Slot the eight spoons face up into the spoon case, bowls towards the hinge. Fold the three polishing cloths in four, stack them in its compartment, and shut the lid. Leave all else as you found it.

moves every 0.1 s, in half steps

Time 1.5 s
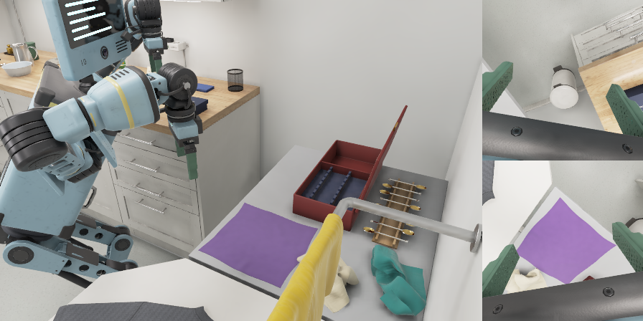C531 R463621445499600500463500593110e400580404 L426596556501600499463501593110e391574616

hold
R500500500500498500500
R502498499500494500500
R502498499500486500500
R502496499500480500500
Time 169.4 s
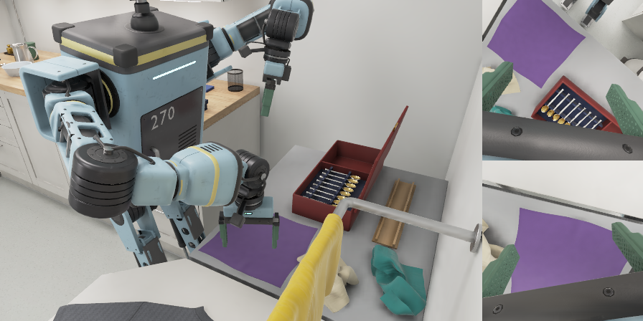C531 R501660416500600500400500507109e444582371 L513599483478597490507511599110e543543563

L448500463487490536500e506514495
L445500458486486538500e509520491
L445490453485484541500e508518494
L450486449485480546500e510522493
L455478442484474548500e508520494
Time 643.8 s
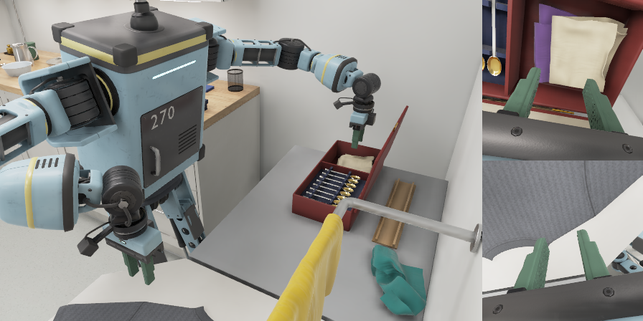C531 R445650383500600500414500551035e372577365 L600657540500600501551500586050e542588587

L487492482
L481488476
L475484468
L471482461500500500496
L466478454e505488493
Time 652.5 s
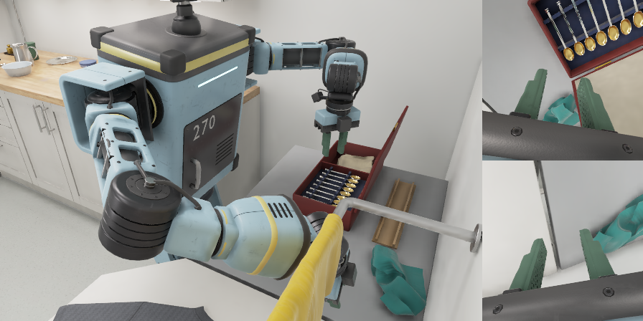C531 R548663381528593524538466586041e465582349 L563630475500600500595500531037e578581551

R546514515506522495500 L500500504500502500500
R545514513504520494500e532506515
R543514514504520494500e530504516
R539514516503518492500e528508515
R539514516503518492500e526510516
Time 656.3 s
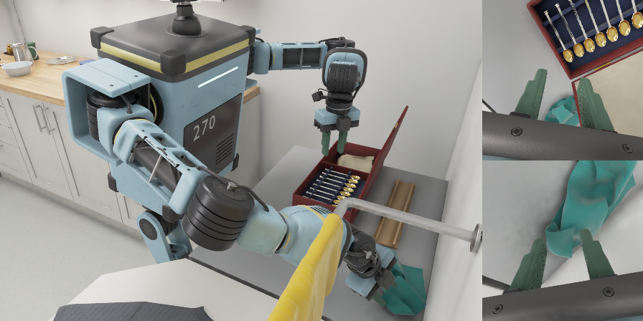C531 R581681396552585513566451557041e489597368 L563630476500600500596500529037e578581551

R508510503e511502513
R507510501
R507508501
R504512503
R503508501
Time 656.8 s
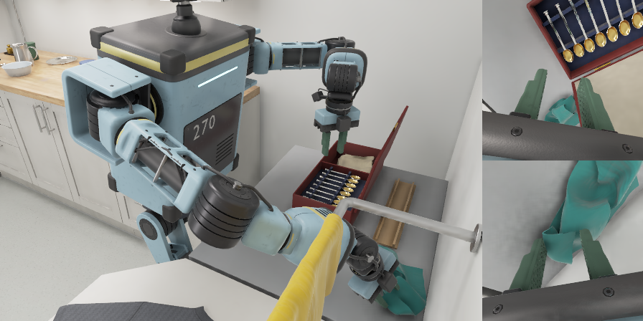C531 R584684396552584514566451557041e491598371 L563630476500600500596500529037e578581551

R504504500
hold
R500502500
R497504499498500501493
R496504497
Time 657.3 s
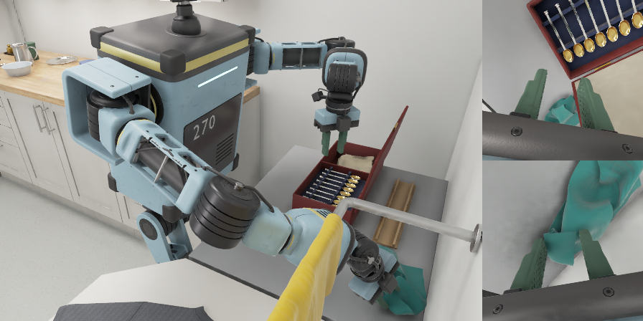C531 R584685396552585513566451557034e491599371 L563630476500600500596500529037e578581551

R496502497500500500492
R496502496
R496504496500500500494
R498504496
R498506496500500500494
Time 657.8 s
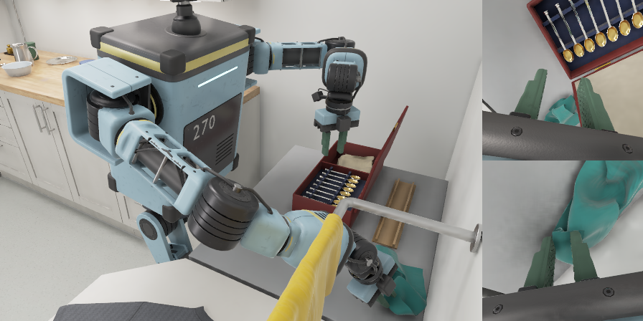C531 R583686395552585513566451557020e491599371 L563630476500600500596500529037e578581551

R496506497
R496504497500500500496
R496504497
R499504498500500500497
R499504498
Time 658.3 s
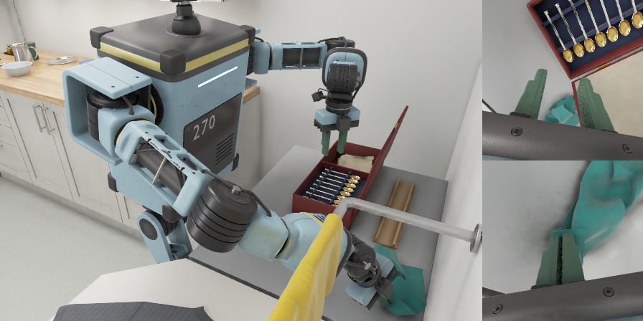C531 R582687394552585513566451557002e490600370 L563630476500600500596500529037e578581551

R499502498500500500506
hold
R500500500500500500495
hold
hold
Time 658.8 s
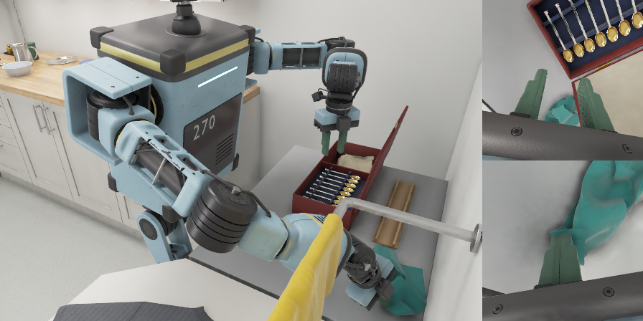C531 R582687394552585513566451557000e490600370 L563630476500600500596500529037e578581551

hold
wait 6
R497498499
R497494499
R497490499
R498488501
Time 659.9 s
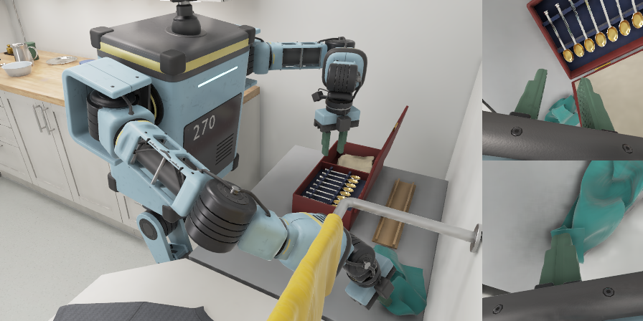C531 R582686394552585513566451557000e489600369 L563630476500600500596500529037e578581551

R498486501
R497484499
R496482497
R496484500
R496486500
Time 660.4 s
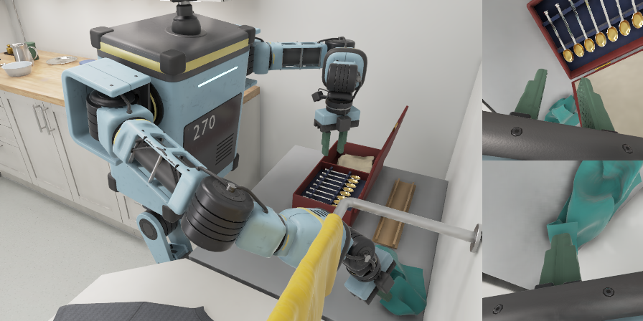C531 R581682394552585513566451557000e488597367 L563630476500600500596500529037e578581551

R498486501
R498488501
R498492501
hold
hold
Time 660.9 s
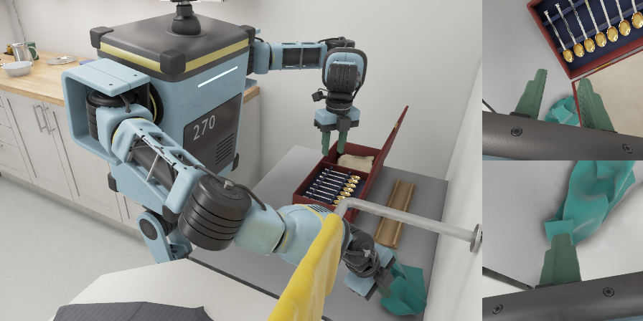C531 R580679394552585513566451558000e488595366 L563630476500600500596500529037e578581551

hold
R500500500499502503500
R501500502496502506510
R504498503492502511500e522484518
R504498504487504515519
R505496506487506518500
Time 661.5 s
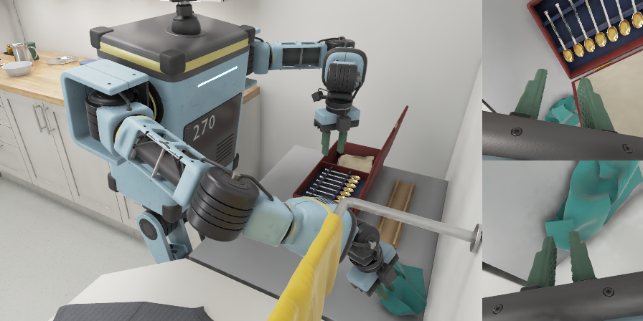C531 R581679395545589507570460559019e492592370 L563630476500600500596500529037e578581551

R502498508485506519508
R503496505485506519500
R503494505485506519508
R503496505485506519500
R504496507485506519509
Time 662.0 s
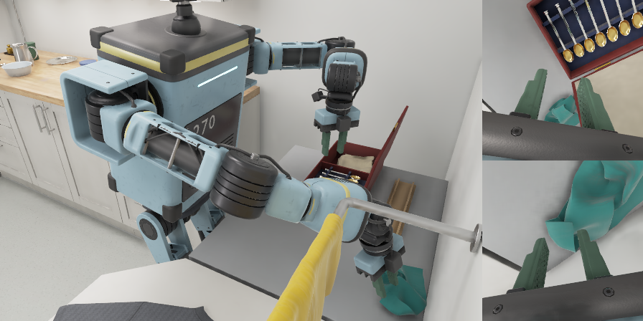C531 R582678396528595491579482559035e500590380 L563630476500600500596500529037e578581551

R504496507485506519500
R503496505485506519508
R503496505485506519500
R503496505487506515500
R502496504490504512500
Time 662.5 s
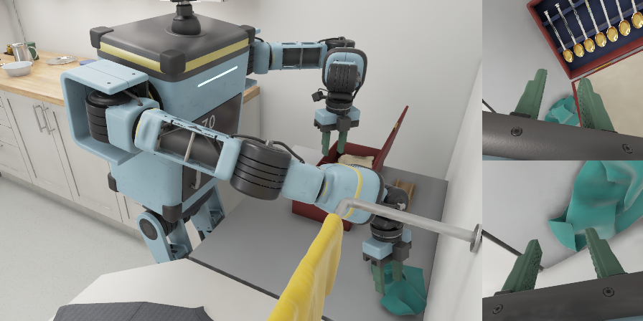C531 R582677398511597477583504555052e508592394 L563630476500600500596500529037e578581551

R499496503493502508500
hold
R500500500500500500503
R500502500500500500500
hold
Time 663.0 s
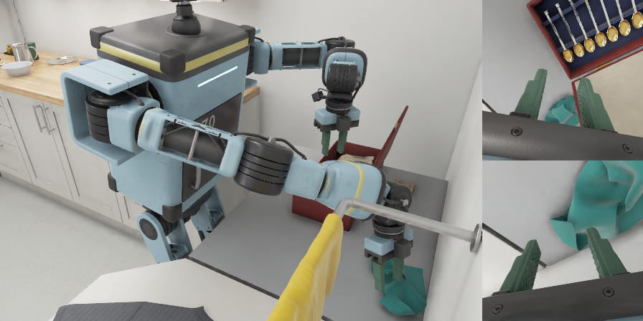C531 R582676398507596474584508554055e509593398 L563630476500600500596500529037e578581551

hold
hold
R501502497
R501504497500500500495
R502510499
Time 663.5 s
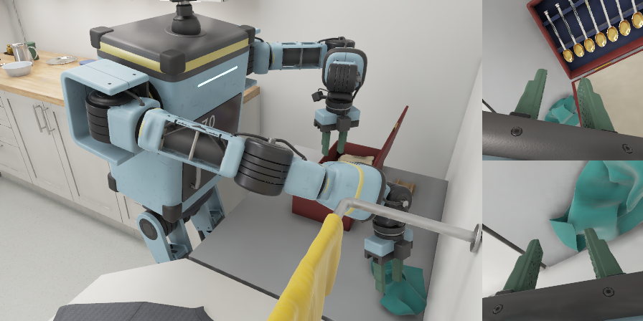C531 R583677398507596474584508554050e509593398 L563630476500600500596500529037e578581551

R501514497500500500497
R501516497
R503514496500500500497
R502516499
R501514497
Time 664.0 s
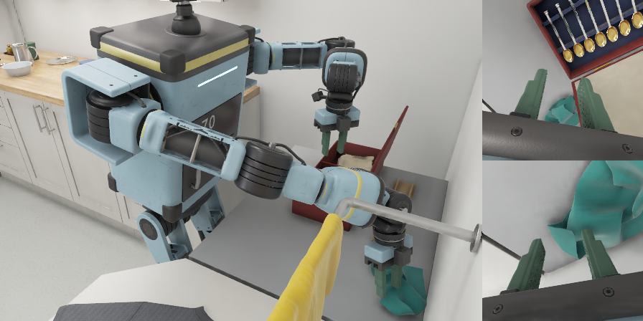C531 R583681398507596474584508554044e509597401 L563630476500600500596500529037e578581551

R501514497
R499512498
R500512500
R500510500
R501510502
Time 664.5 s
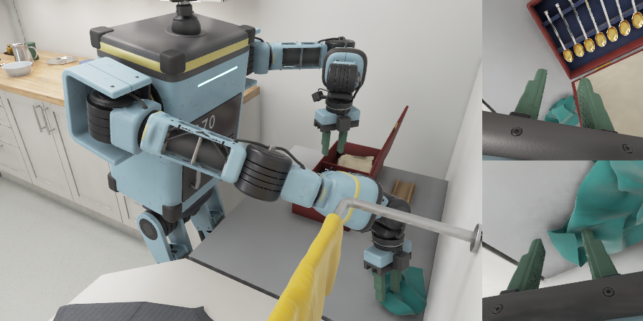C531 R583684397507596474584508554044e509600403 L563630476500600500596500529037e578581551

R500510500
R500508500
R499504498
R500502500
hold
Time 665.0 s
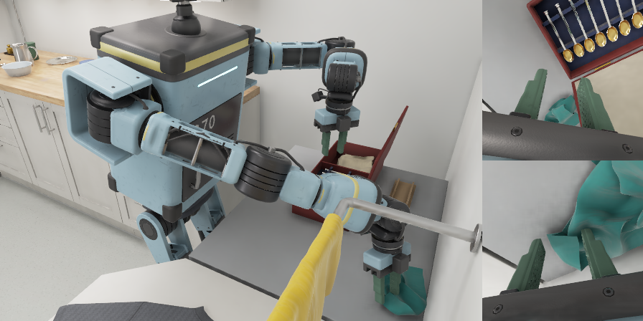C531 R583686397507596474584508554044e509602404 L563630476500600500596500529037e578581551

hold
R500500500500500500497
hold
R499500498500500500497
R497500499
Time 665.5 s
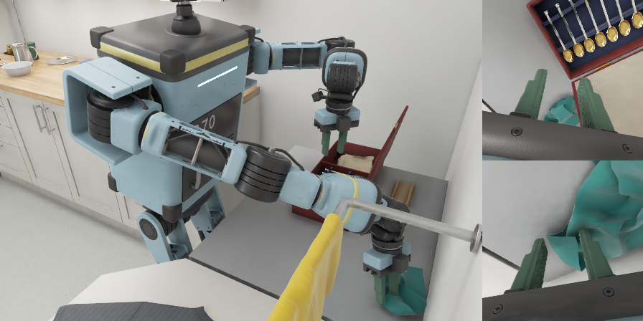C531 R583686397507596474584508554039e509602404 L563630476500600500596500529037e578581551

R496500497500500500497
hold
R496498497500500500496
hold
R498496496500500500497
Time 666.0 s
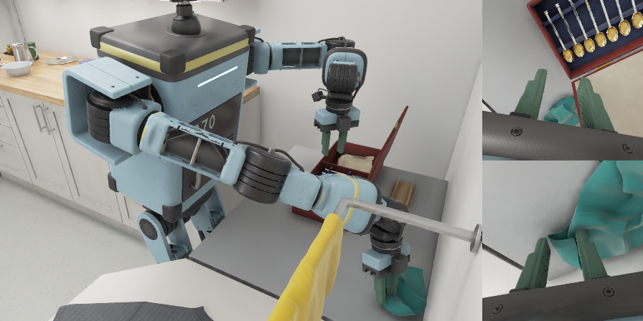C531 R582686396507596474584508554029e508601402 L563630476500600500596500529037e578581551

R496496497
R496496497500500500495
R496496497e502486490
R495494498500500500495
R496494497
